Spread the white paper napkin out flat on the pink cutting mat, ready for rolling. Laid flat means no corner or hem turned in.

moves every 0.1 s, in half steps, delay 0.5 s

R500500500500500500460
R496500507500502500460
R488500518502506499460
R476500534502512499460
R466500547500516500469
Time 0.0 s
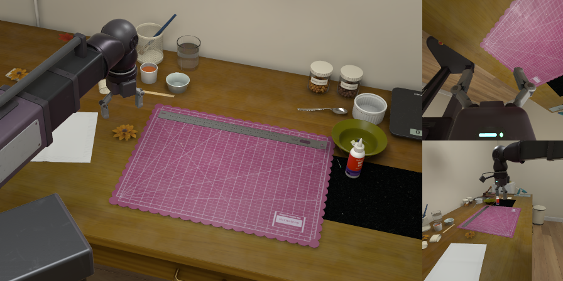C541 R464745554500600499585500553070e453696532

R457500560500522500500
R449500570500526500500
R446500575501526502500
R445500578501526502500
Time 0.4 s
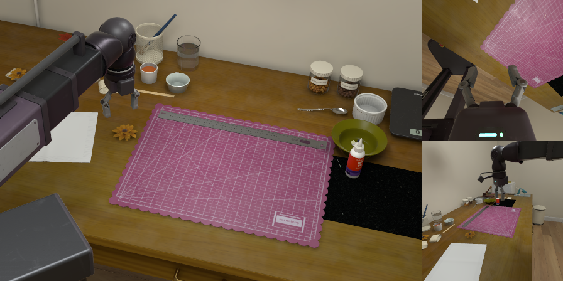C541 R462745556500600500587500550048e452696533

R445500578500528500500
R446500575500528500500
R451500570501524502500
R453500563501522502500
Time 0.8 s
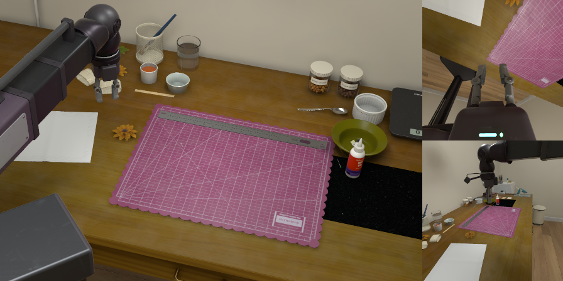C541 R452745570501600500594500535024e445696545

R464500550500518500500
R475500536502514499500
R485500521
hold
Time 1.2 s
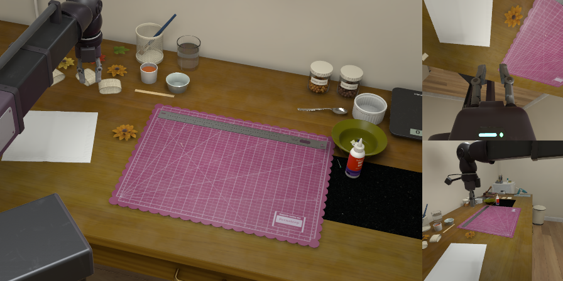C541 R441745586500600500599500515024e435696561

hold
hold
hold
hold
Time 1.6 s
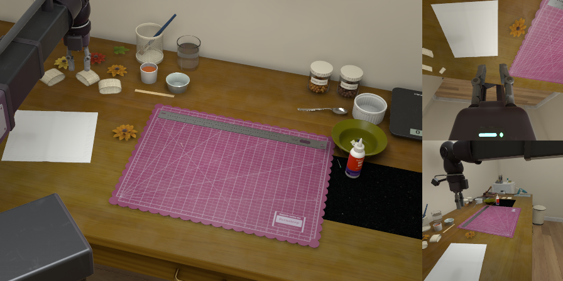C541 R434745596501600500600499503024e429696572

R500506500e501506502
R500518500e501518502
R500530500e501530502
R500540500e501538502
R500550500e501544502
R500558500e501546502
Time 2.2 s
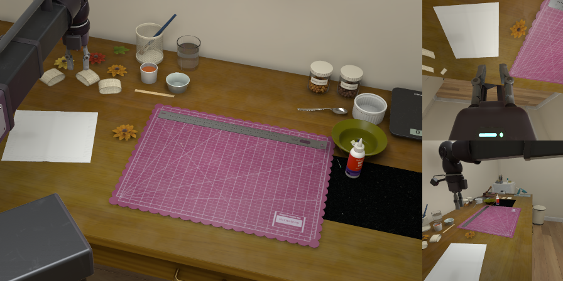C541 R434745596500600500600500503024e428696572

R500556500e501544502
R500558500e501544502
R500558500e501544502
R500558500e501544502
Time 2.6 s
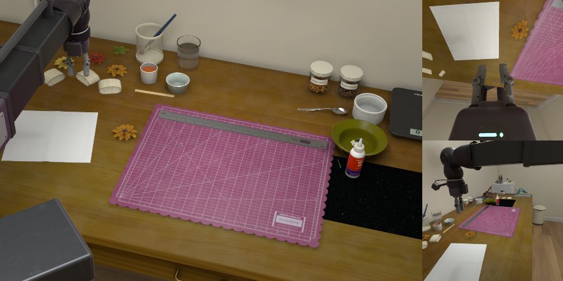C541 R434751596500600500600500503024e428702572

R500558500e501544502
R500556500e501544502
R500558500e501544502
R500560500e501544502
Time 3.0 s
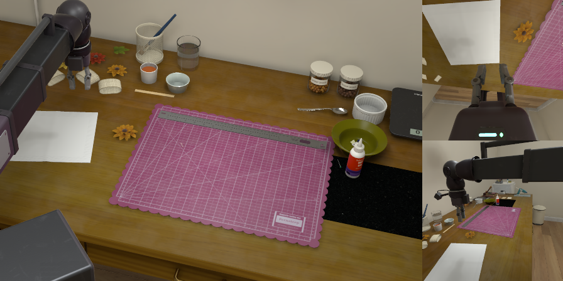C541 R434761596500600500600500503024e428712572

R500558500e501544502
R498556501e501544502
R499558502e501544502
R501558502e501544502
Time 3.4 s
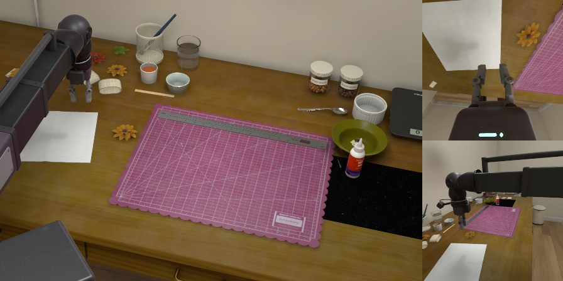C541 R434771596500600500600500503024e428722572

R500552500e502544501
R499542498e500544500
R500528500e500528500
hold
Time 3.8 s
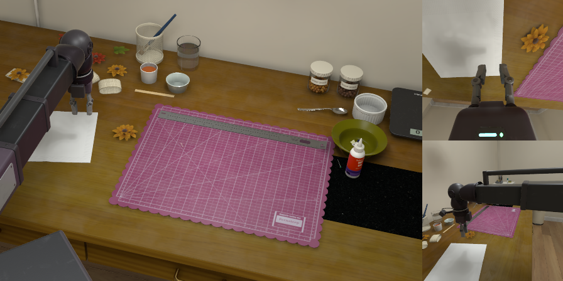C541 R434781596500600500600500503024e428732572

hold
hold
hold
hold
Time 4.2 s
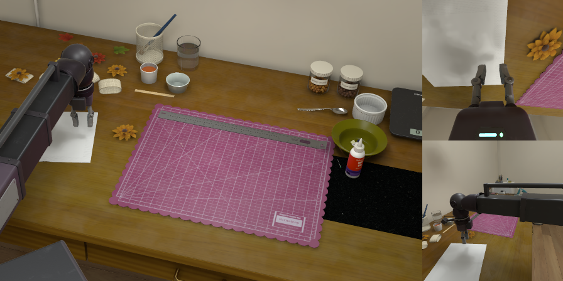C541 R433791596500600500600500503024e428742572

hold
hold
hold
hold
R500502500
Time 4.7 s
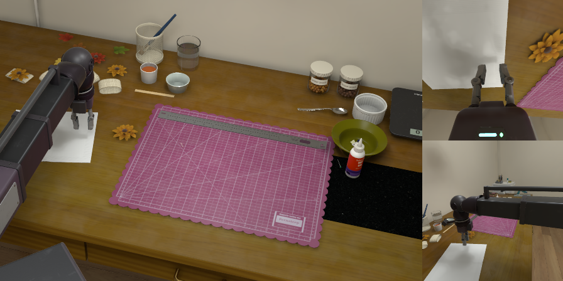C541 R434792596500600500600500503024e428743572

R500510500e500510500
R500524500e500524500
R500534500e500534500
R500536500e501536502
R500524500e501526502
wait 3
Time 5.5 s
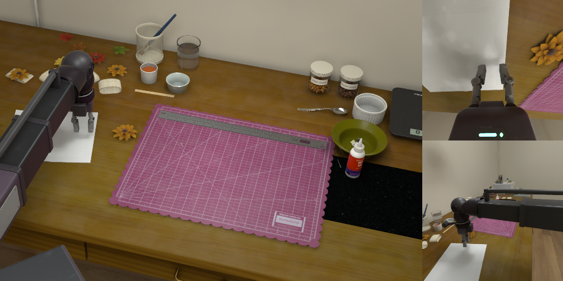C541 R434796596500600500600500503024e428746572

hold
R500502500500500500490
R500502500500500500490
R500502500500500500490
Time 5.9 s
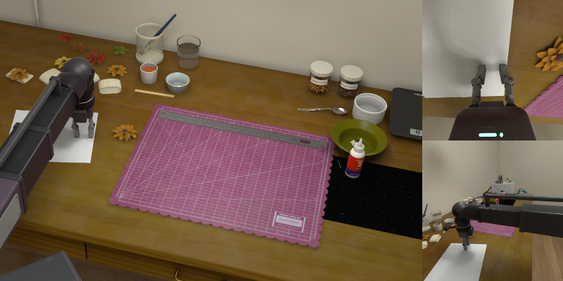C541 R434799596500600500600500503024e428751572

R501504502500500500490
R501504502500500500492
R501504502499500498494
hold
hold
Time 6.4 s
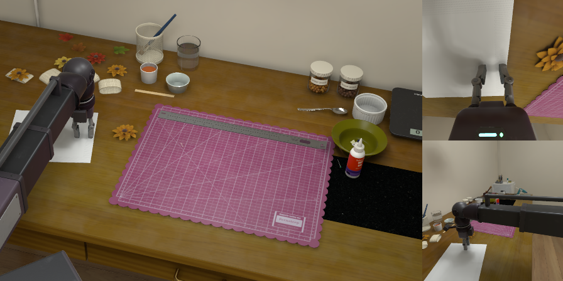C541 R433799596500600500600500503019e428751572

hold
hold
hold
R503502503500500500500
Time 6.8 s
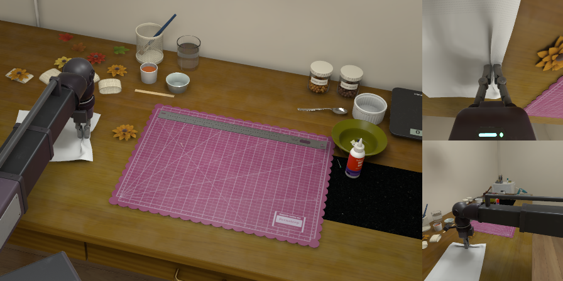C541 R433799596500600500600500503002e428751572

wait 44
R503498503
R503486503e500484500
R501468502e500468500
R499452498e500458500
R500450500e500454500
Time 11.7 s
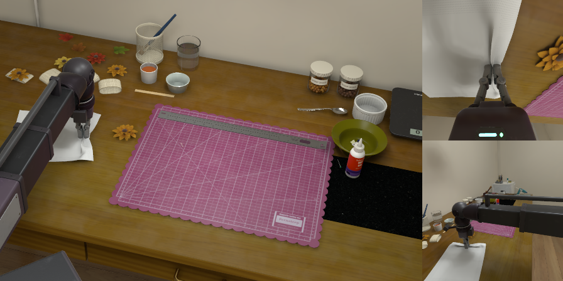C541 R433799596500600500600500503002e428751572

R500454500e500454500
R498468501e500468500
hold
R500500500
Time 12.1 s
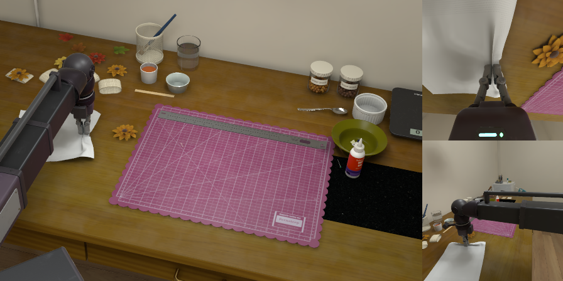C541 R434795596500600500600500503002e428748572

hold
hold
R515500500
R531500498500502500500
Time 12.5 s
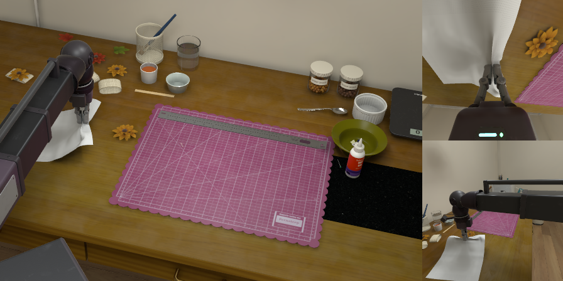C541 R433787596500600500600500503002e428738572

R550500492
R564500484500504500500
R581500477500506500500
R590500473500508500500
R593500469500510500500
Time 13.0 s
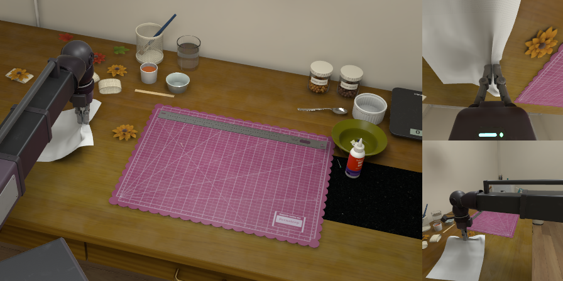C541 R435787596500600500600500503002e429738572

R593500468500512500500
R594500465499514498500
R592500466499514498500
R592500466500514500500
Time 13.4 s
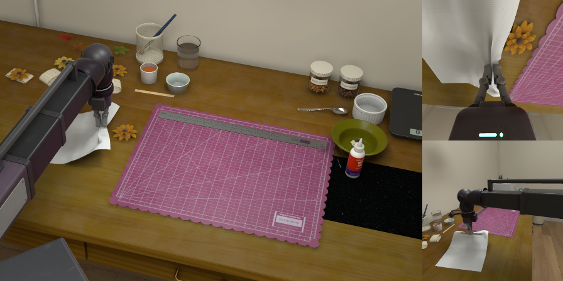C541 R448787593500600500600500500002e441738569

R592500466500514500500
R595500467499512498500
R593500468499510498500
R593500468500508500500
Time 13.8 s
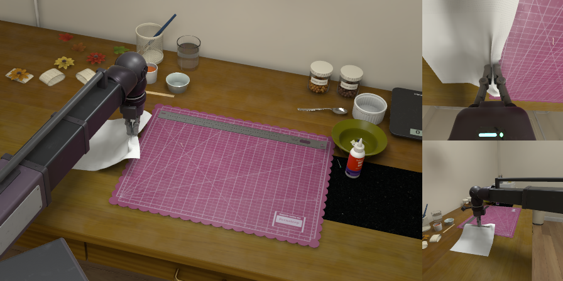C541 R468787586500600500600500491002e459738563

R593500468
R595500467498502499500
R593500469
R594500471
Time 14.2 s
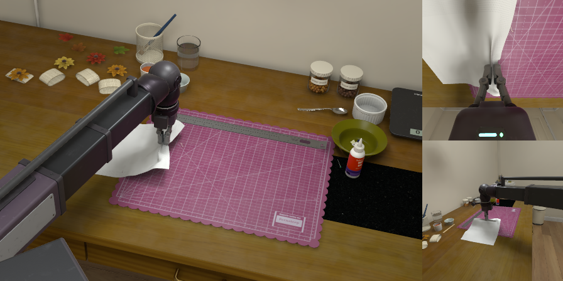C541 R488787579500600501598500481002e476738557

R594500471
R594500471
R594500473
R585500478
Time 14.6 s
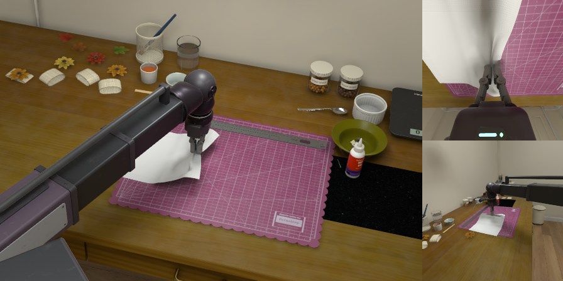C541 R509787572500600500597500477002e494738552

R574500481
R554500487
R537500490
R517500495
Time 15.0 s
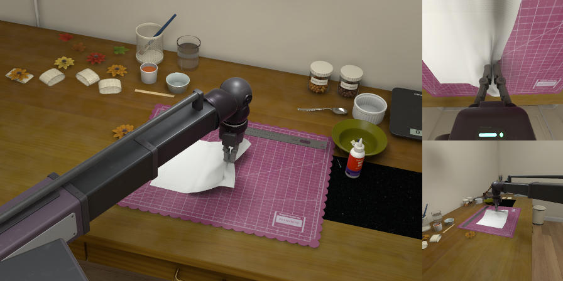C541 R529787565500600500597500477002e513738547

R506500498
hold
hold
hold
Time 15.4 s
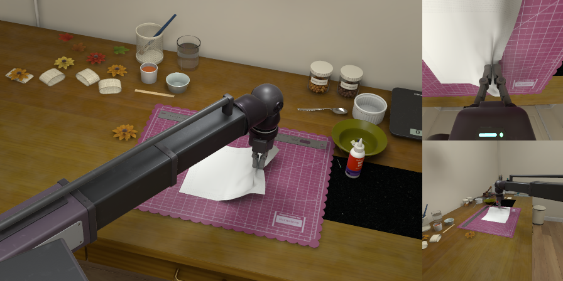C541 R545787561500600500597500477002e528738544

R500504500
R500518500e499518498
R500534500e499534498
R500544500e499542498
R500544500e499544498
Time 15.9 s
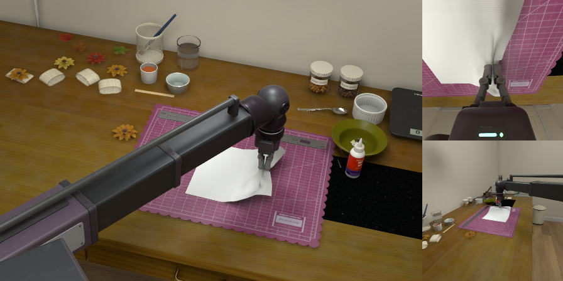C541 R547787561500600500597500477002e530738544

R500534500e500536500
R500518500e500518500
hold
hold
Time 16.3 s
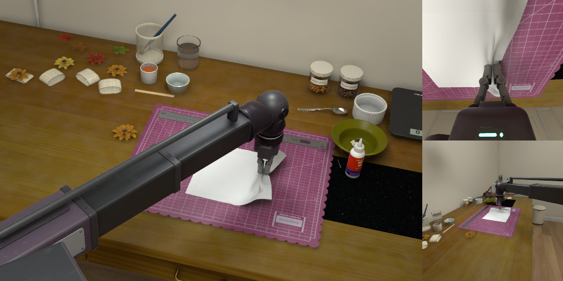C541 R548792561500600500597500477002e530742544

hold
hold
R498500501500500500540
R498500501500500500540
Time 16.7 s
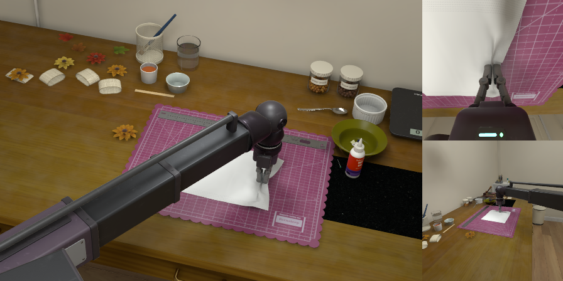C541 R548798561500600500597500477002e530749544

R500500500500500500540
R500500500500500500540
hold
hold
hold
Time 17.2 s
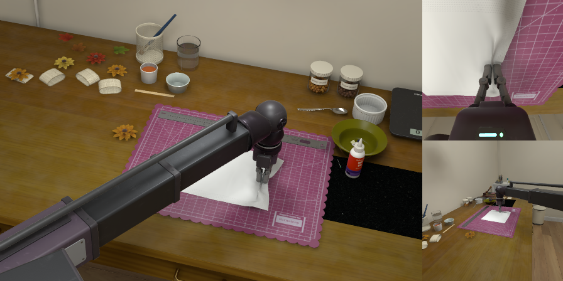C541 R547798561500600500597500477005e530749544

hold
hold
hold
R500498500
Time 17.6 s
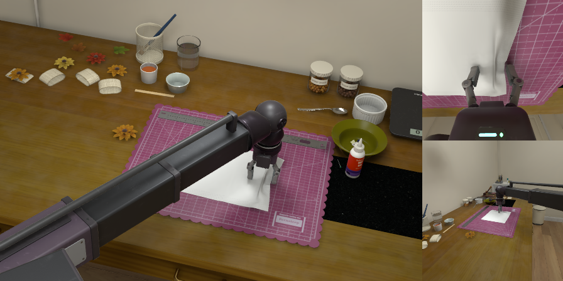C541 R547798561500600500597500477049e530749544

R501490502e502490499
R501476502e502476499
R500460500e499464498
R500448500e499456498
R500440500e499454498
R500442500e499456498
R500442500e499456498
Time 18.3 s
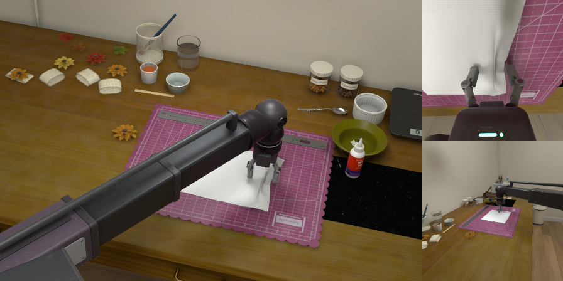C541 R547797561500600500597500477049e530749544

R500442500e499456498
R500442500e499456498
R500444500e499456498
R500442500e499456498
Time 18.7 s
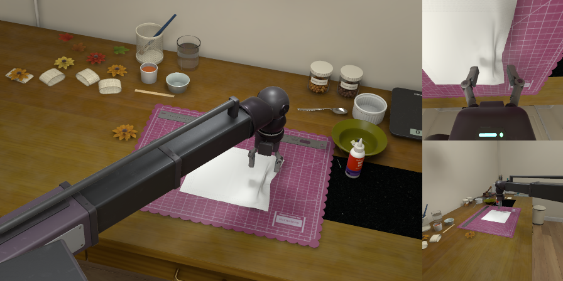C541 R548787561500600500597500477049e530740544

R498442501e499456498
R498448501e499456498
R500460500e500460500
R500478500
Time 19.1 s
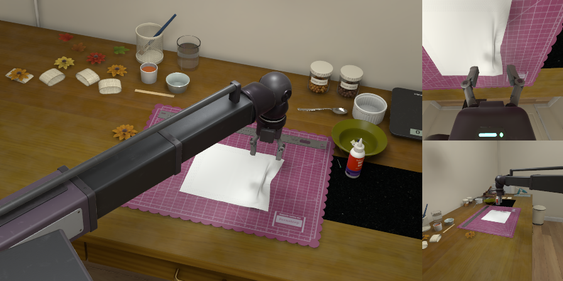C541 R548777561500600500597500477049e530729544

hold
hold
hold
hold
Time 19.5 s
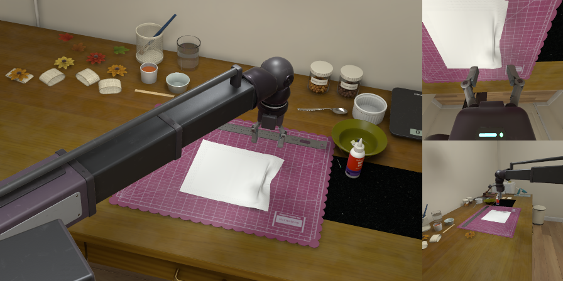C541 R547767561500600500597500477049e530719544

hold
hold
hold
hold
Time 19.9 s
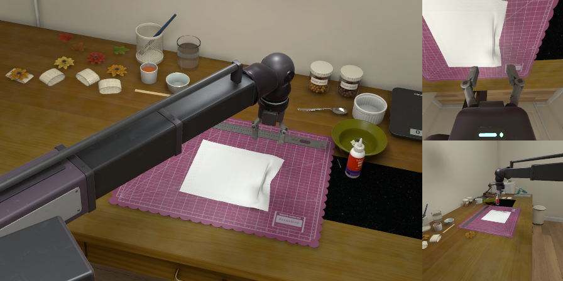C541 R547766561500600500597500477049e530717544

hold
hold
hold
hold
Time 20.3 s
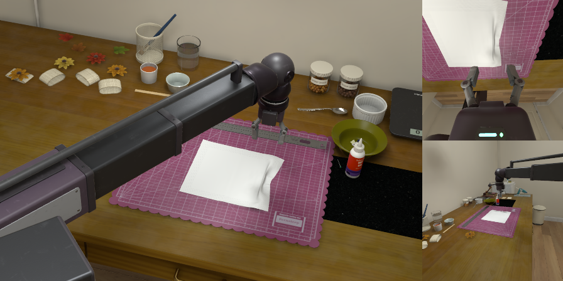C541 R547766561500600500597500477049e530717544

hold
hold
hold
hold
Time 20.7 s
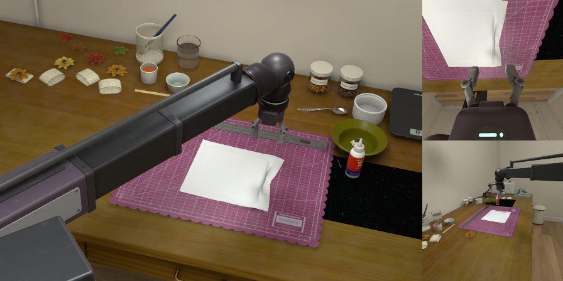C541 R547766561500600500597500477049e530717544

done
